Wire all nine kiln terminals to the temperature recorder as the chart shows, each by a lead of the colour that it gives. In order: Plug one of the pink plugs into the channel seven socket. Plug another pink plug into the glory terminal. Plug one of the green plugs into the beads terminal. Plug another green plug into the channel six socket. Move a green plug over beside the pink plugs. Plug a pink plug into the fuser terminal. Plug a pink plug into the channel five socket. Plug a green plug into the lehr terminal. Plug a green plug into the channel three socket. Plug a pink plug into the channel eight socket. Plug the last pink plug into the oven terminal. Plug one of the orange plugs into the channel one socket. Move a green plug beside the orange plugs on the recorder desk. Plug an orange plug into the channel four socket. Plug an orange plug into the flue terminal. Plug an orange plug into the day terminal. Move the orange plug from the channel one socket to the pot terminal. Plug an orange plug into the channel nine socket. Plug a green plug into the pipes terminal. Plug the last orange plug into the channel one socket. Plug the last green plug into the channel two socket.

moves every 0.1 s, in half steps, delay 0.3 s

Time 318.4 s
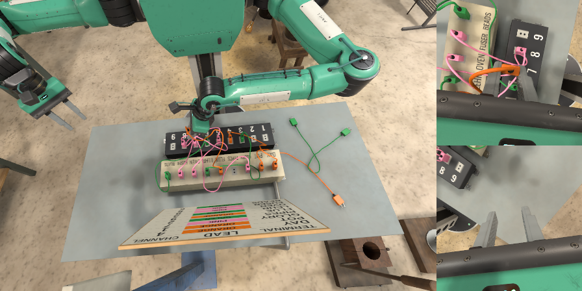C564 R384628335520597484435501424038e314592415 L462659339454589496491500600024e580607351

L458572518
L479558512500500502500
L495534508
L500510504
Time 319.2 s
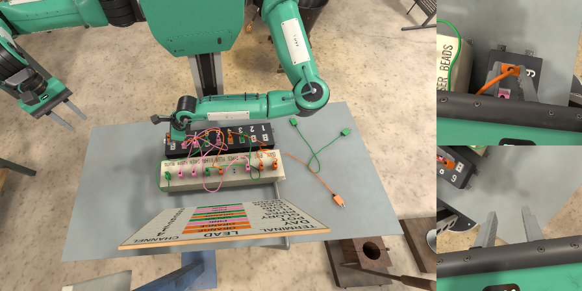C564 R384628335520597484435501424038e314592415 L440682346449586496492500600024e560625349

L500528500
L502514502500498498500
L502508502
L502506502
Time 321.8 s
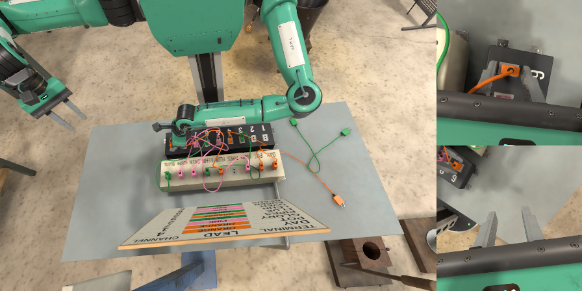C564 R384628335520597484435501424038e314592415 L439693345453588496491500600038e557629350

L568414506501496486500
L586416506502494480500
L604426505502494476500
L618442505504492474500
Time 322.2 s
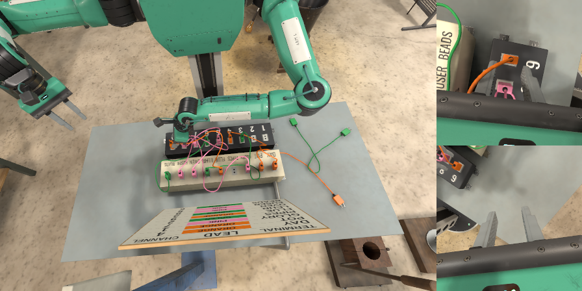C564 R384628335520597484435501424038e314592415 L445682346455589496490500599038e562622348

L628458506507492472500e568434520
L632470506507492470500
L632478504507490468500
L636484504507490468500
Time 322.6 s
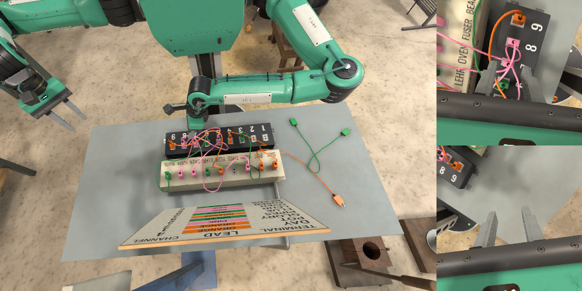C564 R384628335520597484435501424038e314592415 L467666346471595495485500599038e576607350

L636490506507490466500
L636492506509490467500e559464541
L636494506509488465500
L636496506509488465500
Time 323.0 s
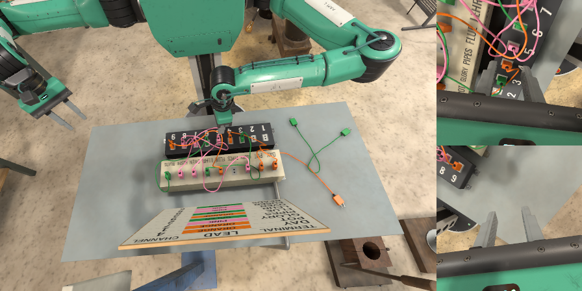C564 R384628335520597484435501424038e314593415 L496661347492600499478500597038e592596357

L638498506511488465500
L636498506513490465500e544482544
L636498508513490465500e540484544
L636500508513488467500e536488543
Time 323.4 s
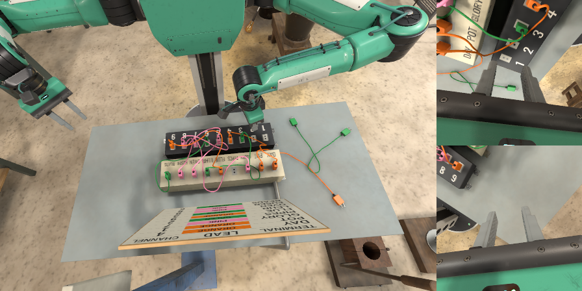C564 R384628335520597484435501424038e314592415 L526660348517598505469500595038e605590367

L636502508513488467500e529472539
L634506508513490467500e527474537
L634508508515490469500e523492534
L632512506515490469500
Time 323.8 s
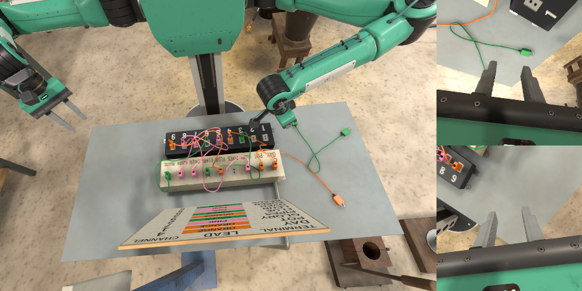C564 R384628335520597484435501424038e314592415 L555659349540590517461500592038e615586378

L632518508513490471500
L628530510512490473500
L621546513514492475500e509518513
L607564516514492477500e504530502
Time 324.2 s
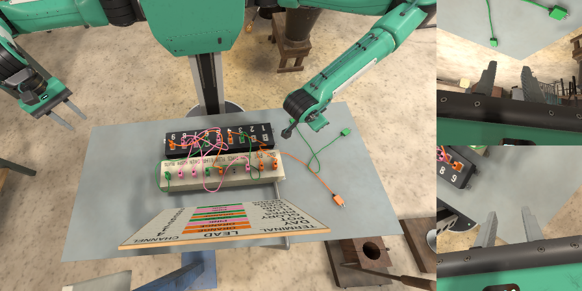C564 R384628335520597484435501424038e314592415 L584661351557576530454499589038e621583386

L593578518512492479500e500548496
Re500500496 L574586523510494481500e493548485
L558584525507498485500e488546481
L540572522505500490500e489538485
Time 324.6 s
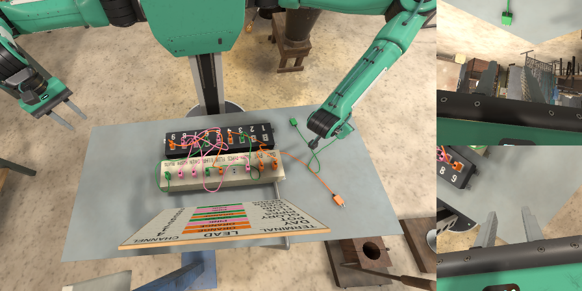C564 R384628335520597484435501424038e314592415 L610671353567561542448499585038e624589391

L528558519e493530491
L515530511500500500500
L504508504
hold
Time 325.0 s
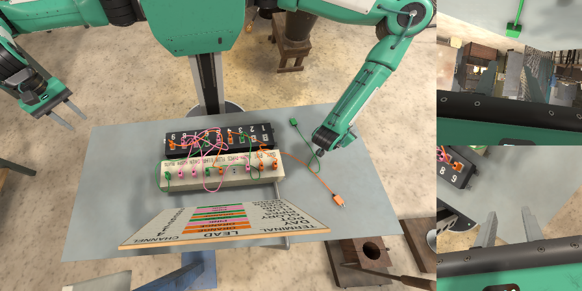C564 R384628335520597484435501424038e314592415 L623689358572550548445500583038e622598388

hold
hold
hold
L509514507
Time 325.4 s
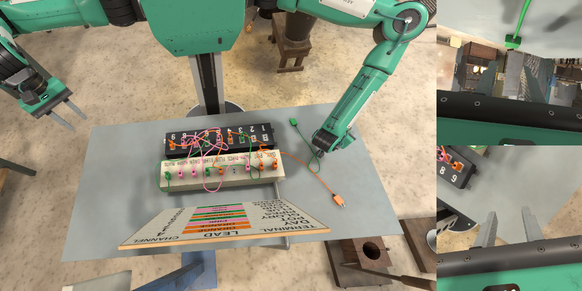C564 R384628335520597484435501424038e314592415 L625693359572550548445500583038e622600388

L519530512
L521536514498500500500
L517534512
L511528509
L507520507
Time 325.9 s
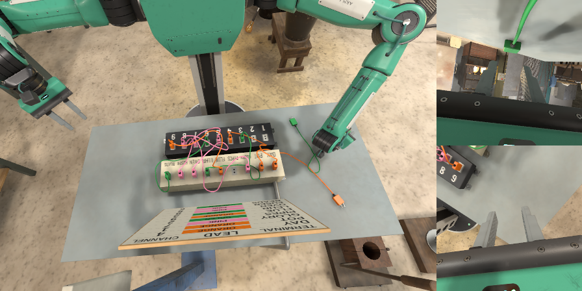C564 R384628335520597484435501424038e314592415 L627697360572550548445500583038e622602388

L506512505e501518506
L504508504e501518506
Le500510502
hold
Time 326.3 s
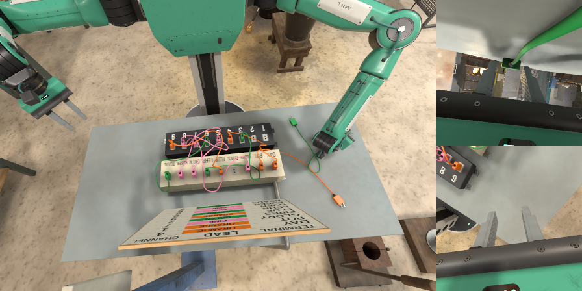C564 R384628335520597484435501424038e314592415 L630703362572550548445500583038e621605388

hold
L502502504500500500462
hold
hold
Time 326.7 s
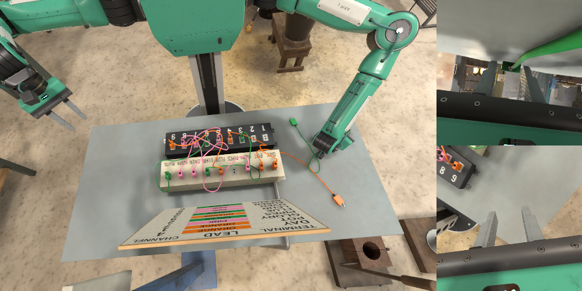C564 R384628335520597484435501424038e314592415 L630704362572550548445500583038e622607389

hold
hold
hold
hold
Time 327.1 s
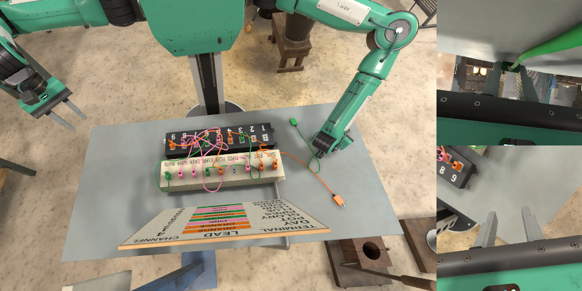C564 R384628335520597484435501424038e314592415 L630704362572550548445500583024e622607389

L502472500
L502440500498500502500
L496412500493504509500
L490394499491506515500
L480386494488508519500
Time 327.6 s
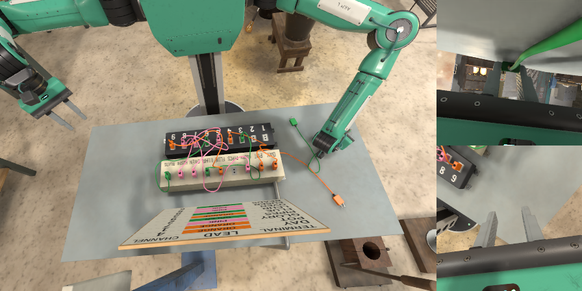C564 R384628335520597484435501424038e314592415 L630702362572550548445500583024e623606390

Re500500498 L469384487486508523500e526450567
L453392482486508527500e517458552
L436402474485510529500
L417418466485512531500
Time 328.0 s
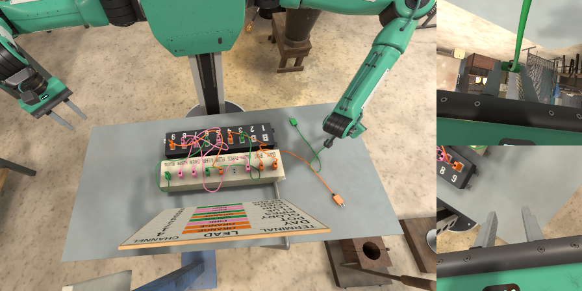C564 R384628335520597484435501424038e314592415 L628680361568561540449501586024e631595405

L401436461485512533500
L392454456485512535500
L384468453485512537500e487482463
L380478453484514539500e484480458
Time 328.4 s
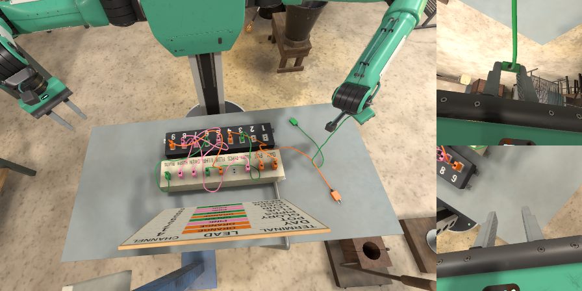C564 R384628335520597484435501424038e314592415 L614659355555579527456501590024e633588413

L378484455484514541500e484484460
L378488455486514541500
L378492455488512541500
L374496452488512541500
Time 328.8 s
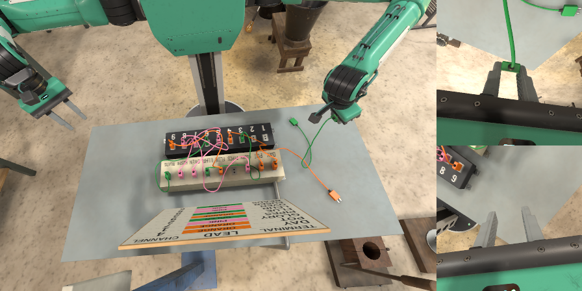C564 R384628335520597484435501424038e314592415 L589651344534593512465501594024e631584407

L376498453488514539500e475504447
L376502455490514539500e471506445
L374504454490512539500e465516441
L372508454493510537500e463524438
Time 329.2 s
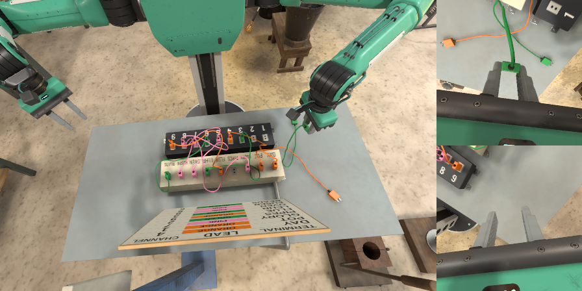C564 R384628335520597484435501424038e314592415 L565649335509600502473500596024e626584396

L374512454493510537500e459532438
L377524457495510536500e453536438
L385538459495510532500
L407556467496508526500
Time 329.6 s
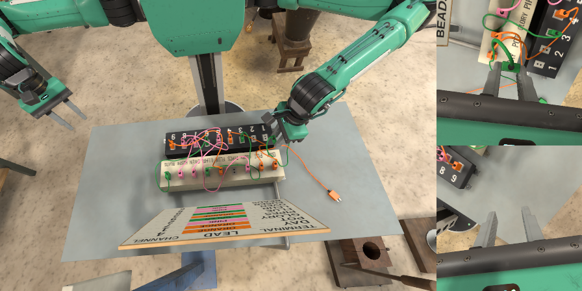C564 R384628335520597484435501424038e314592415 L534650323477597496483501599024e619586384

L434572478496506522500
L465574491499504514500
L486562499499502508500e487534491
L496536500e492518495
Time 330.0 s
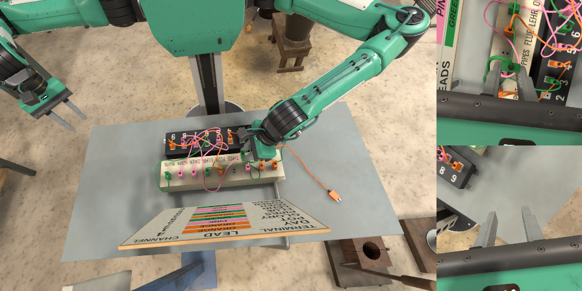C564 R384628335520597484435501424038e314592415 L510658314456590495490501600024e609596371

L500512502
hold
hold
hold
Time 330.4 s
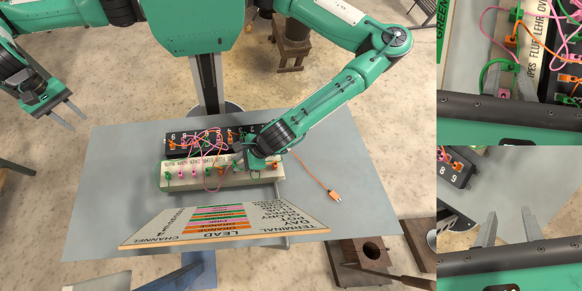C564 R384628335520597484435501424038e314592415 L505671313449586495492501600024e606604369

L505500494
L505506490502500500500
L505524494
L502538498
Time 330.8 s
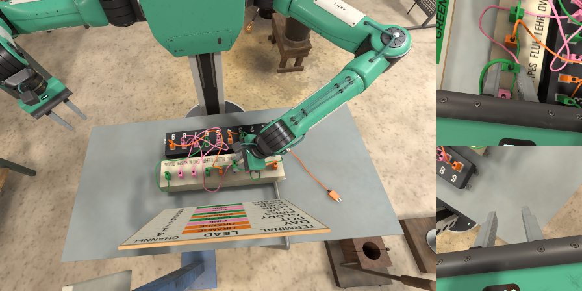C564 R384628335520597484435501424038e314592415 L505671312449586495492501600024e606604369

L502530502
L502516504
L499506508
L497500510
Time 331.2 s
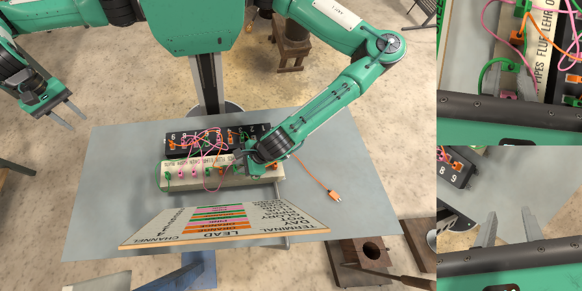C564 R384628335520597484435501424038e314592415 L506677311449586497492500600024e605607368

L499498508
L501498506
hold
L502500502
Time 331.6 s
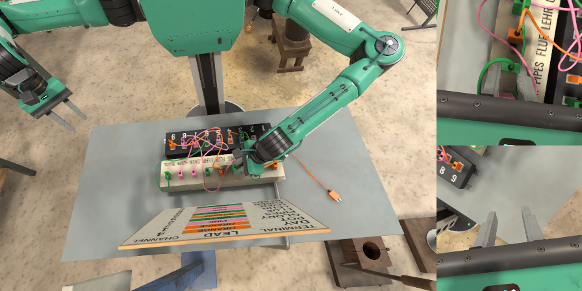C564 R384628335520597484435501424038e314592415 L505679312449586496492500600024e605608369

L502506502
L500510502
L500516502
L502522502e494504495
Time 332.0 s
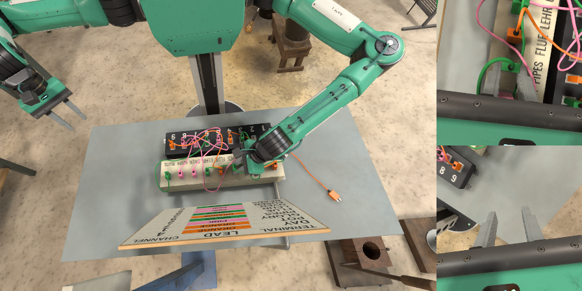C564 R384628335520597484435501424038e314592415 L505679312449586496492500600024e605608369

L502524502
L502526502
hold
hold
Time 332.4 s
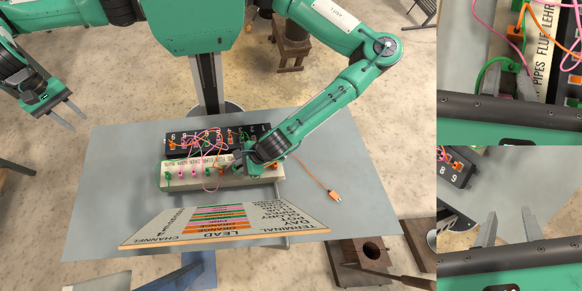C564 R384628336520597484435501424038e314592415 L505682313449586496492500600024e605609369

L502506502
L502498502
L502496502
hold
hold
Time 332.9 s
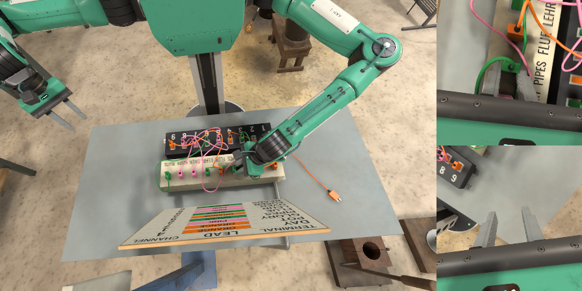C564 R384628335520597484435501424038e314592415 L505683313449586496492500600024e604610369

hold
L502496502500500500514
hold
L502498502
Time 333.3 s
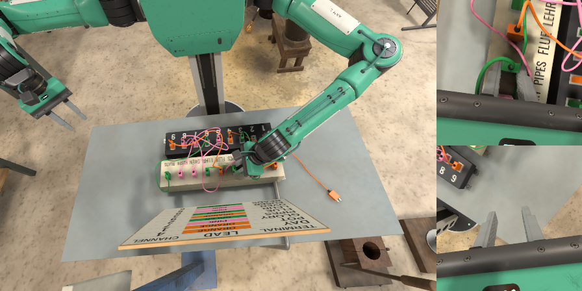C564 R384628335520597484435501424038e314592415 L505683313449586496492500600024e604610368

hold
L504496502
L514476503500500498500
L528450505500502496500
L546430506499508486500
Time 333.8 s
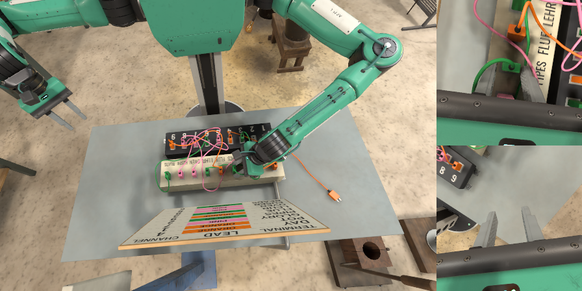C564 R384628335520597484435501424038e314592415 L505682312449586497492500600038e604609368

L564418506501516472500e510430501
L578422503499522464500
L590436500498524460500
L600456499496526457500
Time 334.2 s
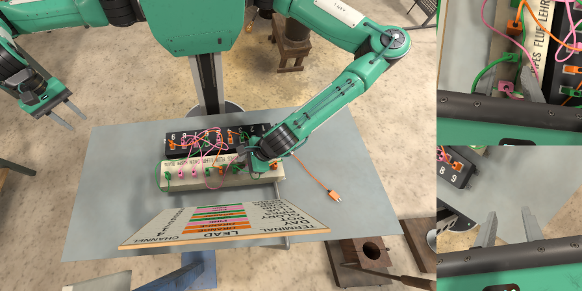C564 R384628335520597484435501424038e314592415 L511673313454589498495500600038e607604370

L603474497494526457500e503454506
L603484495492526455500
L601490493490526455500
L601496493488526457500
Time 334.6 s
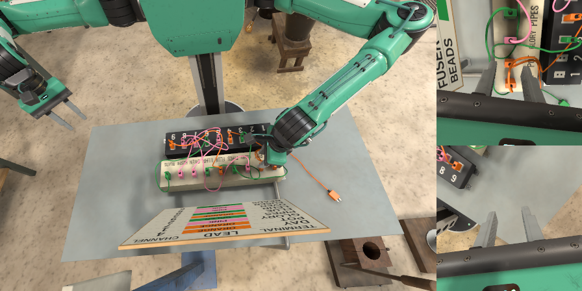C564 R384628335520597484435501424038e314592415 L530659313482598502513501599038e610590372

L599500493486528457500e513480517
L597504493484528458500e516482522
L593510490482526460500e516492522
L593518490478526460500
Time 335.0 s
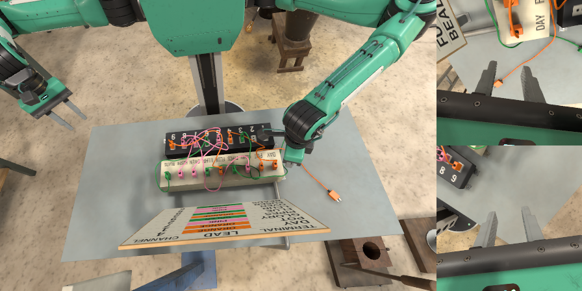C564 R384628335520597484435501424038e314592415 L552657311514599495533500594038e612583375

L589526490475526462500
L579542487475526464500
L570558482473526463500
L556572475471526467500
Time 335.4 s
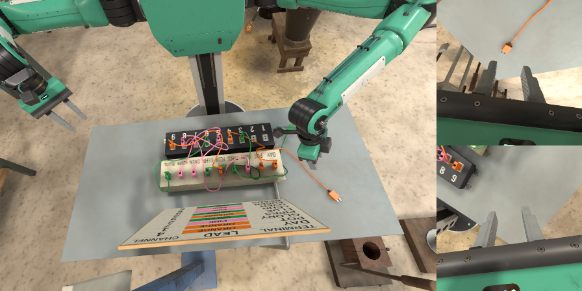C564 R384628335520597484435501424038e314592415 L573659309540588476552500586038e617581381

Re500498496 L547582470471526469500e504570500
L539584469474522474500e500582500
L533580471478518480500e496578500
L524570474485512489500
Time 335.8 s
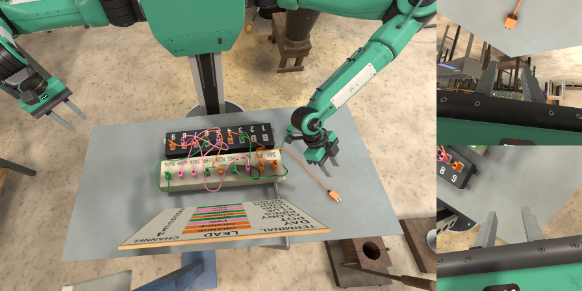C564 R384628335520597484435501424038e314592415 L588672304554568450568500574038e620589385

L518554480492506495500
L507530489496504498500
hold
L500500504
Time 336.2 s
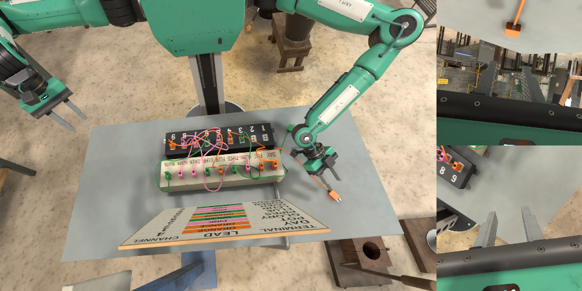C564 R384628335520597484435501424038e314592415 L596689298555551434577500564038e619604384

hold
L502502500
L507516493
L513530487502500502500
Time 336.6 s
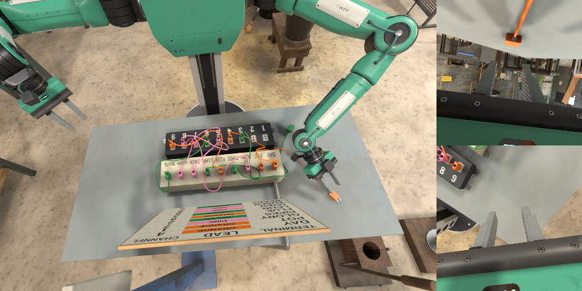C564 R384628335520597484435501424038e314592415 L597693296555549432578500563038e618607383

L515536485
L513536487
L509528491
L507520495
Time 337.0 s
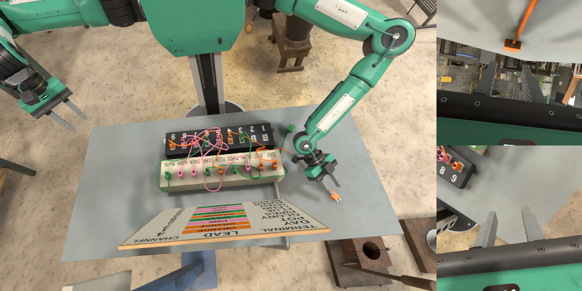C564 R384628335520597484435501424038e314592415 L598697294554550433578500563038e617608382

L504512496
L502506498
hold
L502500502
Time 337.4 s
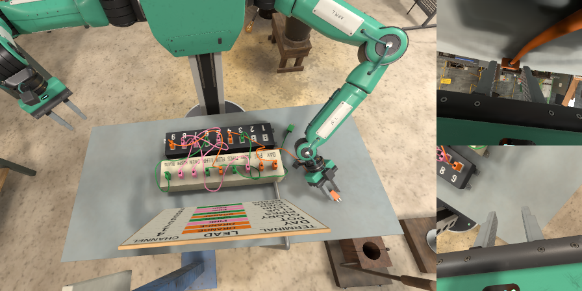C564 R384628335520597484435501424038e314592415 L600704292554550433578500563038e615612380

L502500502500500500462
hold
hold
hold
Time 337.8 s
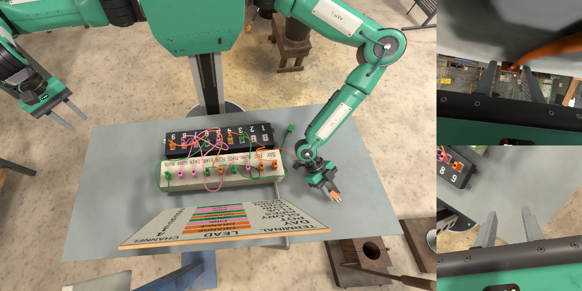C564 R384628335520597484435501424038e314592415 L601704291554550433578500563038e614613380

hold
hold
L500470502500500502500
L500438504504498504500e515462509
L497412510511490509500e521442514
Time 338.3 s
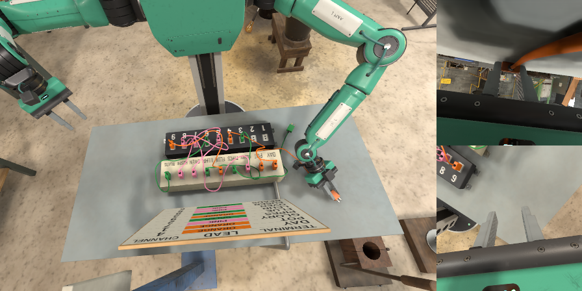C564 R384628335520597484435501424038e314592415 L601704291555550433578500563024e614613380

L490398519518484518500e521434516
L481394528524478524500e518434518
L473400538528476529500e515440515
L459414551529476531500e509448515
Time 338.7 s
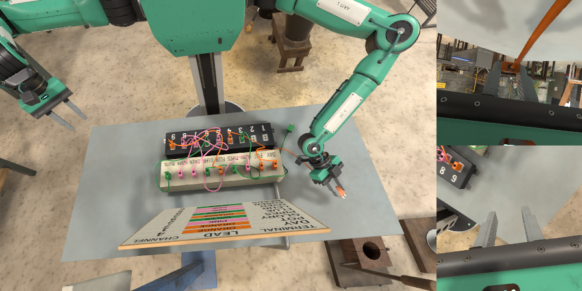C564 R384628335520597484435501424038e314592415 L600690293555557438575500567024e618605383

L448426562529474533500
L442442567527472535500
L435456572525472538500
L431466576522474540500
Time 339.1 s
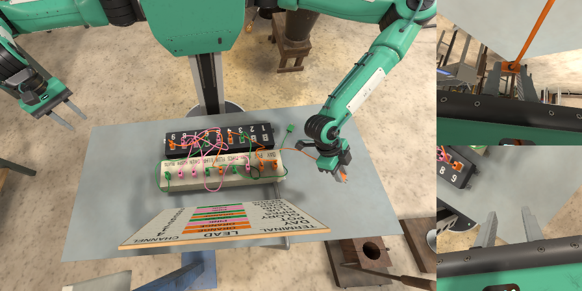C564 R384628335520597484435501424038e314592415 L594672300550576458563501577024e622592387

L431472578520474540500
L427476578520472542500e512496521
L425482578518472542500e512496523
L423488577516472544500
